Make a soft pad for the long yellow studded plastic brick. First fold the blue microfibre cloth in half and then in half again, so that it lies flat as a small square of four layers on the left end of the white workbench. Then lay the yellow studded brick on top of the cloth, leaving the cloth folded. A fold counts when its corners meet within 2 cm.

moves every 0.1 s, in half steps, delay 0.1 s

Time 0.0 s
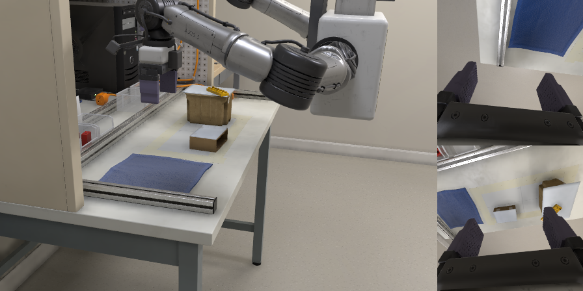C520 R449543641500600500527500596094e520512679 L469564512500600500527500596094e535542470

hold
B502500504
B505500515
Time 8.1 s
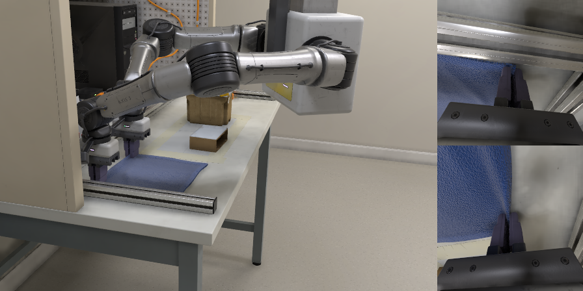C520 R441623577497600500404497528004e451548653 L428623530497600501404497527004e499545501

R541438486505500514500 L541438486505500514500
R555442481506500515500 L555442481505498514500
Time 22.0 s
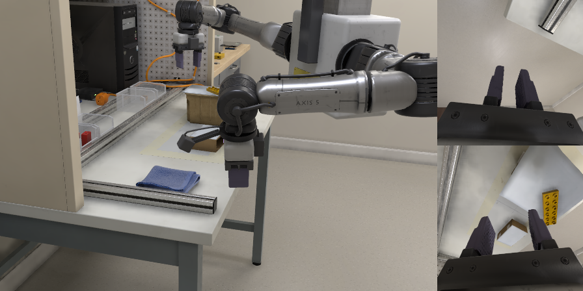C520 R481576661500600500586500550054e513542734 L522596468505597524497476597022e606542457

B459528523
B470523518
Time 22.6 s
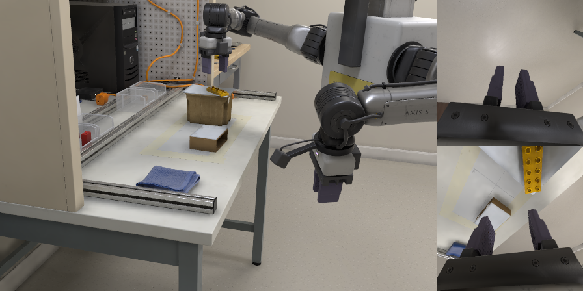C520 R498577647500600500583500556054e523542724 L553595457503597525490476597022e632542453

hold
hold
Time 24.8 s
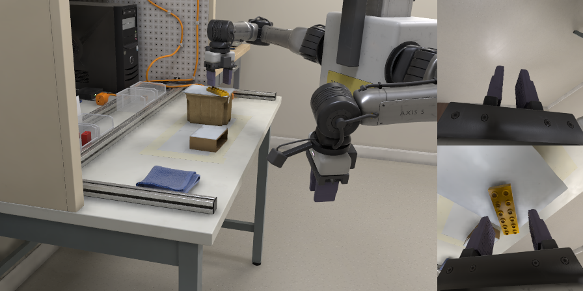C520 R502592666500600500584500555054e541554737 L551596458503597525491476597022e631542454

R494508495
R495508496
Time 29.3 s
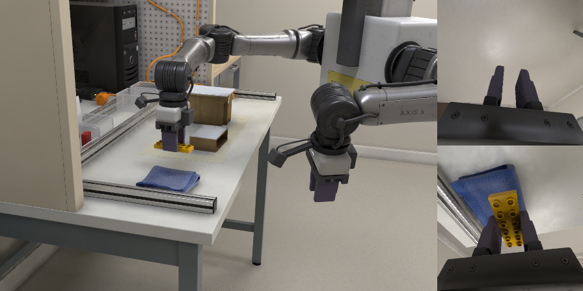C520 R474605535501600500532500595031e499550612 L551595458503597525491476597022e631542454

R491548487499494503500
R493528500
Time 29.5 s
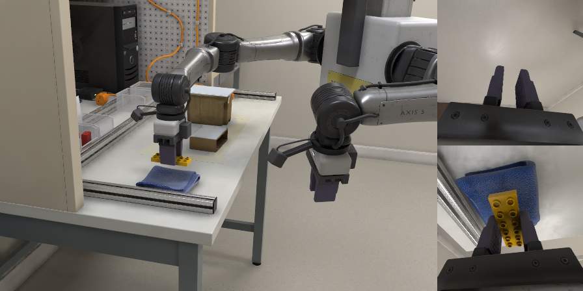C520 R473613530500600500528500596031e503556605 L551595458503597525491476597022e631542454

R497510502500498500500
hold
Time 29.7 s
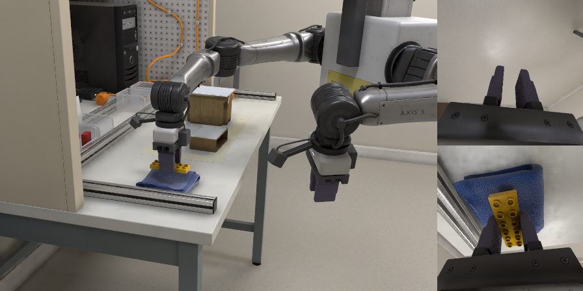C520 R472615530500600500527500596031e503556605 L551596458503597525491476597022e631542454

hold
R497510502
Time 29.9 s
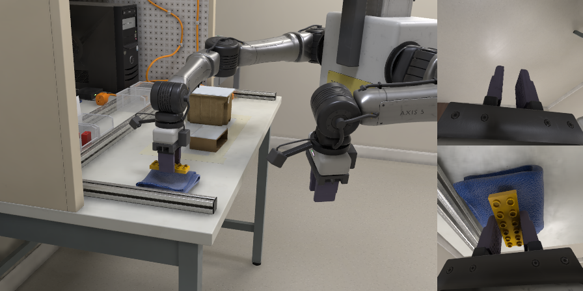C520 R472615530500600500527500596031e503557605 L551595458503597525491476597022e631542454

R496522501
R497528499
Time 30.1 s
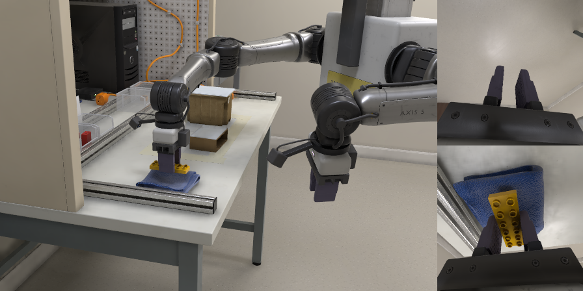C520 R472616530500600500527500596031e503558605 L551595458503597525491476597022e631542454

R497528499
R498524501
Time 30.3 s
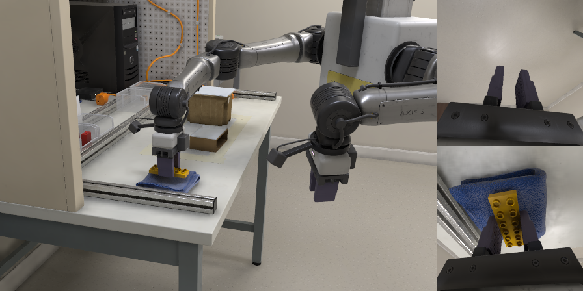C520 R472619530500600500527500596031e504559604 L551596458503597525491476597022e631542454

R500518500500502500500
R500508500
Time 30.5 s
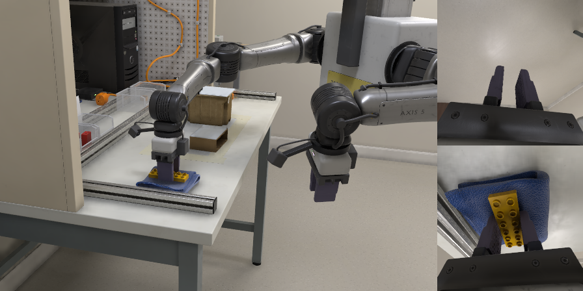C520 R472622530500600500527500596031e504561604 L551595458503597525491476597022e631542454

R500502500
hold
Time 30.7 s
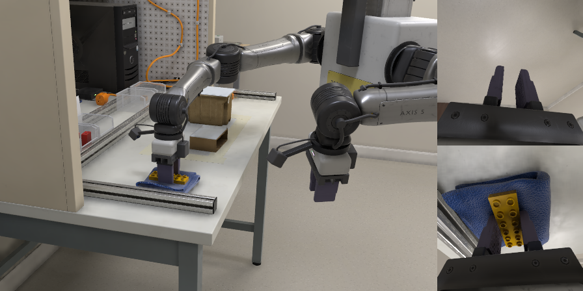C520 R472622530500600500528500596031e504561604 L551595458503597525491476597022e631542454

hold
R500500500500500500517
R500498500
R500484500
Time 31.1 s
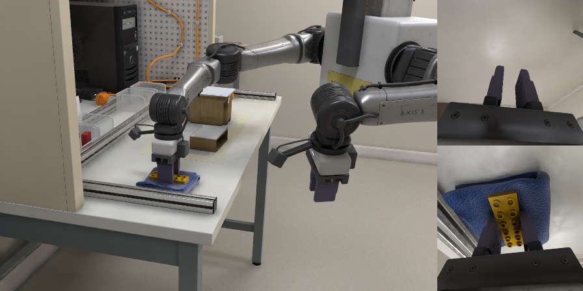C520 R472622530500600500528500596031e504561604 L551596458503597525491476597022e631542454

R500466500
R502438503
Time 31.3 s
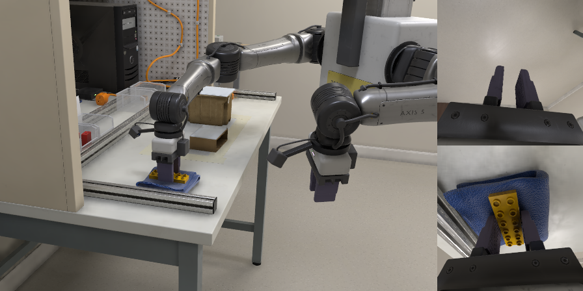C520 R472620530500600500528500596039e504560604 L551596458503597525491476597022e631542454

R508416509
R525402529e472430551
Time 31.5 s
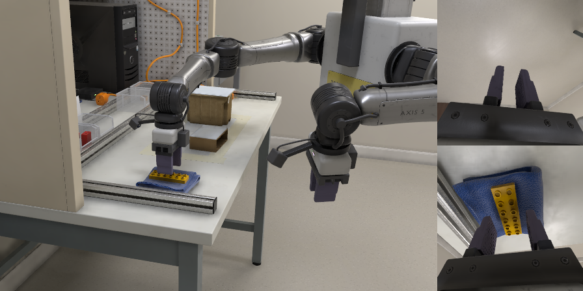C520 R472613531500600500528500596048e503557605 L551595458503597525491476597022e631542454

R543402548500498500500e466424577
R555420562
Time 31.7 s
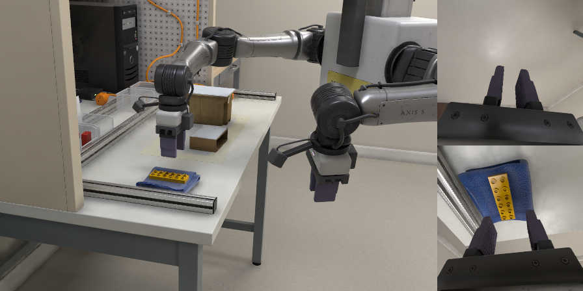C520 R476600536500600500527500596048e498546614 L551595458503597525491476597022e631542454

R556444561
R547464550
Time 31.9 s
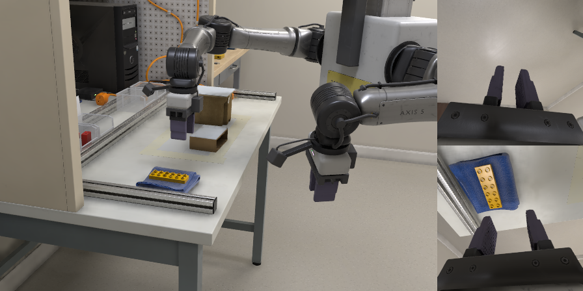C520 R481595541499600500527500596048e497543619 L551595458503597525491476597022e631542454

R532474536
R518486519
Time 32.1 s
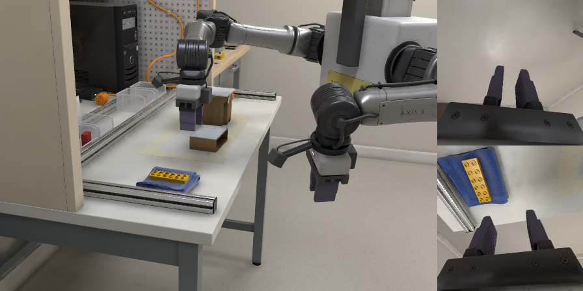C520 R485591545499600500527501596048e495539626 L551596458503597525491476597022e631542454

hold
hold
